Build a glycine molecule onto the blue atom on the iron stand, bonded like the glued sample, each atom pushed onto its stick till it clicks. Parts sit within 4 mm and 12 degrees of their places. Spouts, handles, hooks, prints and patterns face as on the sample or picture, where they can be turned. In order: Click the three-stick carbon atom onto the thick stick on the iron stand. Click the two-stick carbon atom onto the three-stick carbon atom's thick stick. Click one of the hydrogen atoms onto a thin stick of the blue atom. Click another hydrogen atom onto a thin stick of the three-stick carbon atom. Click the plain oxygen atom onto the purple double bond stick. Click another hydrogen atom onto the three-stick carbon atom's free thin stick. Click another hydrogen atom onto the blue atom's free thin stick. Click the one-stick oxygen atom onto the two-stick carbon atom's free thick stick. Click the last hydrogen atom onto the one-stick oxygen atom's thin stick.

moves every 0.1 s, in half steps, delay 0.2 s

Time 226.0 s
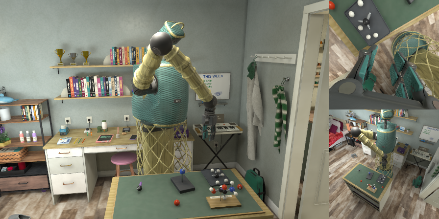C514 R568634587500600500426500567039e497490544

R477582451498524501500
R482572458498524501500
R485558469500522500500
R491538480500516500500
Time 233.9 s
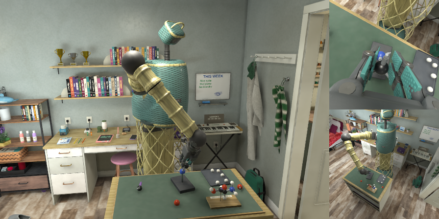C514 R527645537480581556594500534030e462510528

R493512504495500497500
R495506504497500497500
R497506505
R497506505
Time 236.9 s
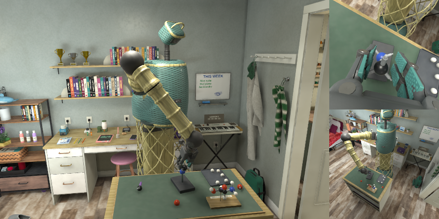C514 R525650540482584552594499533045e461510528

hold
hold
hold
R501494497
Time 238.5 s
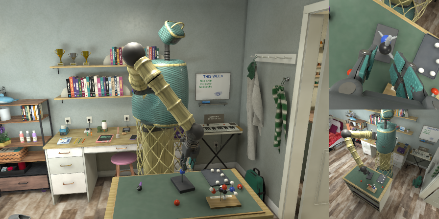C514 R529646530488594533594500533039e462500532

hold
hold
hold
R501500502500500500461
hold
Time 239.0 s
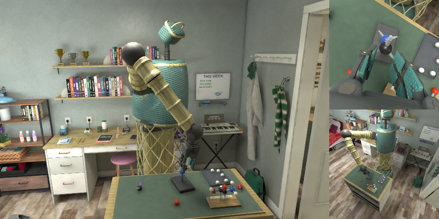C514 R529646530489594533594500533039e462500532

hold
hold
hold
hold
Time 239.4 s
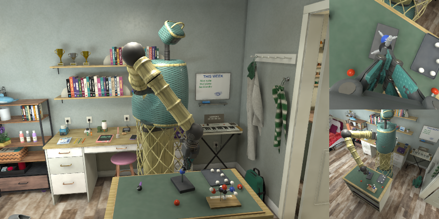C514 R529646530489594533594500533000e462500532

R500502500
R501506502
R499512504
R498516507
R498516507
R498514507
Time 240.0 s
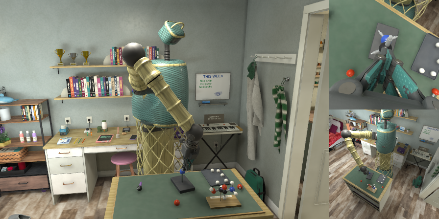C514 R528648531489594533594500534000e463501531

R497520511
R496528514
R495532516
R494536519
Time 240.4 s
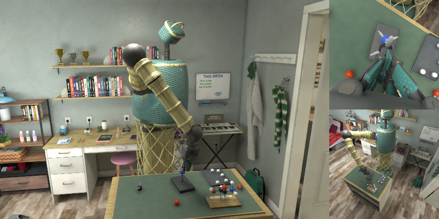C514 R528649531488594533594500534000e463502531

R494538519
hold
R495532516
R496526512
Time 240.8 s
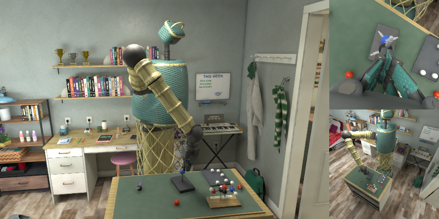C514 R528649531488593534594500534000e463502531

R498514507
R501500502
R501488497
R504482494
R504482494500500500539
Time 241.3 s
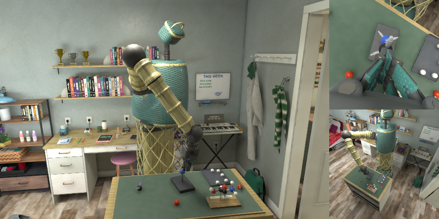C514 R528649531489594533594500534000e462501531

R501492497
hold
hold
hold
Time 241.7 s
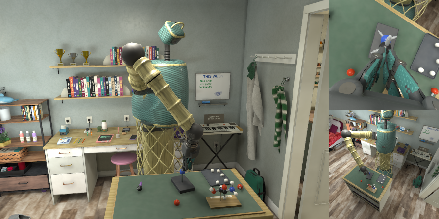C514 R529646530489594533594500534032e462500532

hold
hold
hold
R500492500501502502500
R495484497503504501500
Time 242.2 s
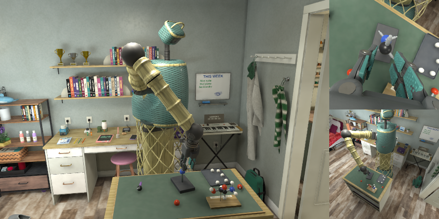C514 R529646530489594533594500534039e462500532

R482474497504508501500
R468468498508512499500e452486508
R445472499511518501500
R427482501513520502497
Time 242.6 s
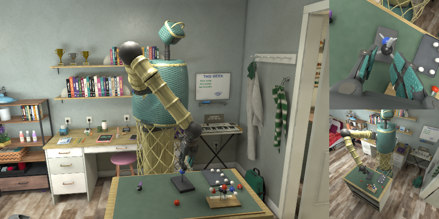C514 R525641530490592537596499528039e456498533

R415502505513520502500
R408520510513520502500
R410534513513518500500
R411540513511516501500
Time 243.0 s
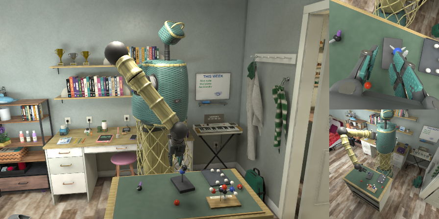C514 R507641531496588547599498513036e437500534

R414546514511516503500
R418548513511518503500e439538501
R420552512511518503500e442540503
R420556512511516501500e442548503
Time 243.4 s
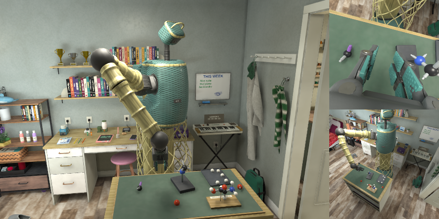C514 R488651533502584554600498499036e420508534

R424560513511516501500
R433556508509516501500
R446550508507514502500
R460540505507510502500
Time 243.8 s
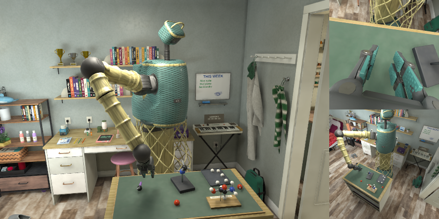C514 R472664535509579561599498487036e408519535

R476528504504508501500
R488516502503504501500e477520506
hold
R500500500500500500500
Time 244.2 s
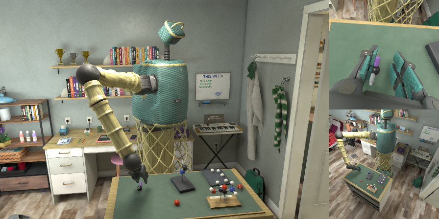C514 R465671536513577563598500480036e402526536

hold
hold
R498504501
R493510498
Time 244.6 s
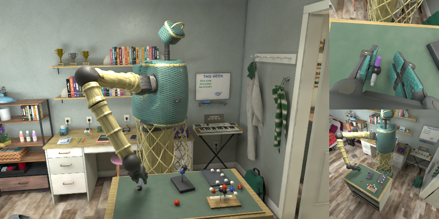C514 R465671536513577563598500480036e402527536

R490518495
R490526495
R492528496
R497526497
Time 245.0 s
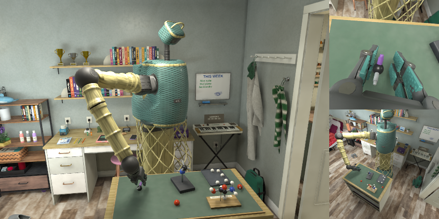C514 R463675535513576563598500480036e402530535

R498518501
R500510500
R500504500
hold
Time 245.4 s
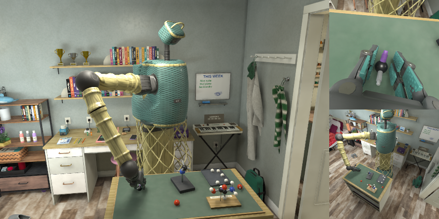C514 R462679534513576563598500480036e403533534

R501500502500500500464
hold
hold
hold
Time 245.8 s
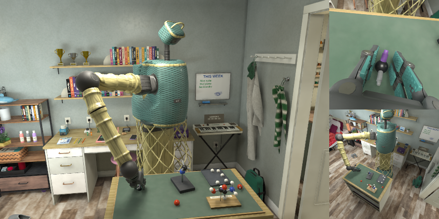C514 R462679535513576563598500480029e403533534

hold
hold
R505490503496498501500
R509480503494496500500
R520462510489492499500
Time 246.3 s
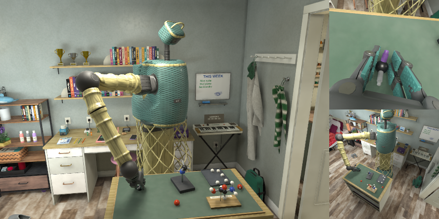C514 R463679535512577562598500481028e403532534

R535444516485486499500
R553430520481482500500
R565426525479480501500
R575428528478480499500e563412504
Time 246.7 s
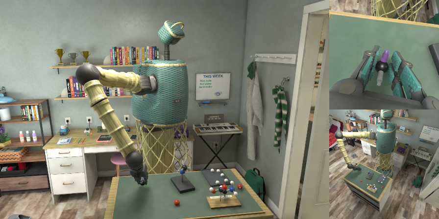C514 R470668537508584554599497490028e406520536

R579432528480482498500e571416506
R585434527480482498500e580418507
R587438528480482498500e588422511
R589444527480482498500e595426513
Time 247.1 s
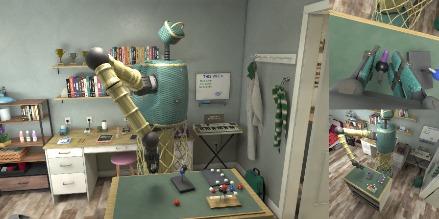C514 R487653543501591541600496505028e421501537

R593448526480482498500e603428518
R594454521478480497500
R592462518478480497500
R580476511478482499500
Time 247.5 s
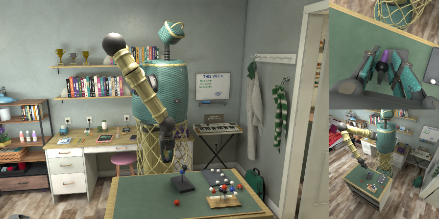C514 R506642549497597525598497520028e445484541

R565488506480482498500
R542498499487486498500
R522504497493492498500
R508504497
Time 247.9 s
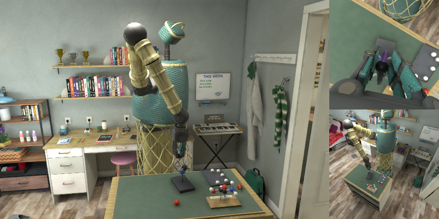C514 R521638550496599511594501533028e467475547

R504502499497500499500
R502500499
hold
hold
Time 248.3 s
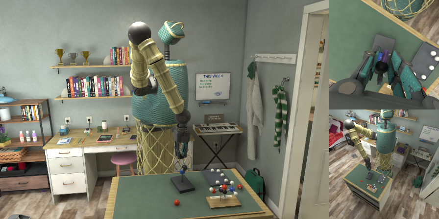C514 R522639550496600509594500534028e470475548

R499504496497500499500
R502510493496500499500
R504510494
R504508494
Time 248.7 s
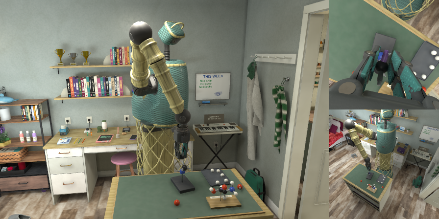C514 R522640549497600508594500534028e472475548

R503508495
R501508496
R503508495497500499500
R503506497
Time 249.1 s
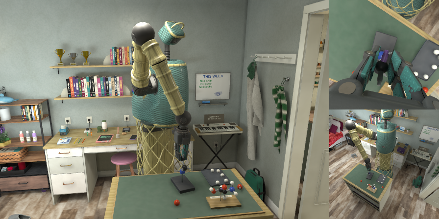C514 R522642548497600507594501534028e474476547

R501504497
R503506497
hold
hold
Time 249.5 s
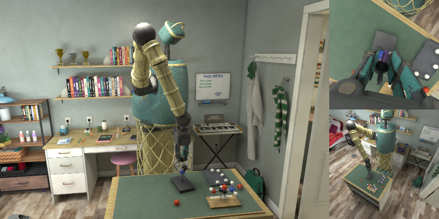C514 R522643548497600507594501534028e475477547

R500502500
R498496501
hold
R499494503
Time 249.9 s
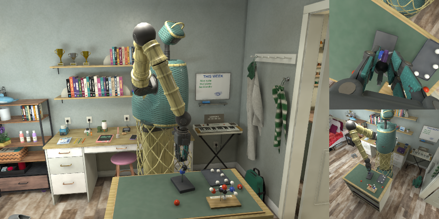C514 R522643548497600507594501534028e474476547

hold
hold
R499496503500500500510
R499496503500500500509
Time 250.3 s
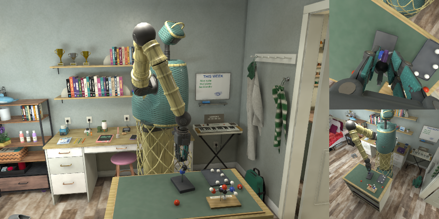C514 R522643548497600507594501534028e475476548

hold
hold
hold
hold
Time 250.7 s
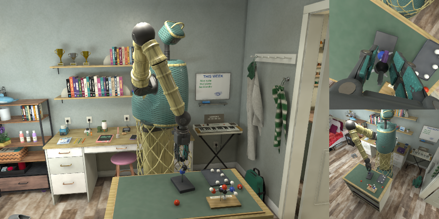C514 R522642548497600507594501534037e474476548

R500498500
hold
hold
R503494503503500501500
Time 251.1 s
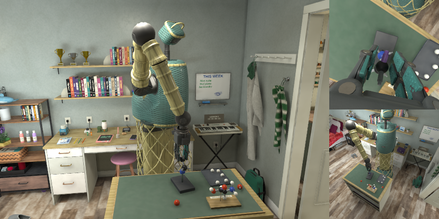C514 R522642548497600507594501534037e474476548

R504484507505498503500
R511476515508494506500e477502493
R521472525513490508500e480510490
R540476537518486511500
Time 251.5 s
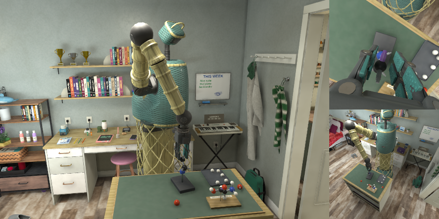C514 R523639549494599510593502536037e470476547

R557486544522484514492
R568506547524484515500
R575526549523484513500
R577540548522486514500
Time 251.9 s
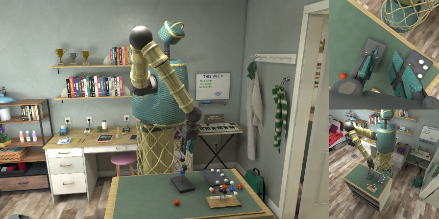C514 R534636558483596524588504546029e474484542

R576548544521486512500
R575554540521486512500e590588480
R571556537521486512500
R569560536520486510500
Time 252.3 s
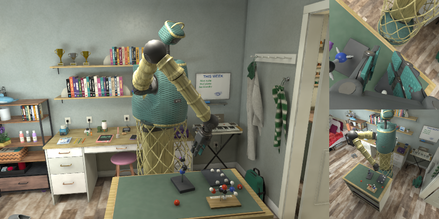C514 R551646568470588536582505557029e493502536

R566564535518486511500
R561564532518488511500
R556562530518488511500
R546554525516490509500
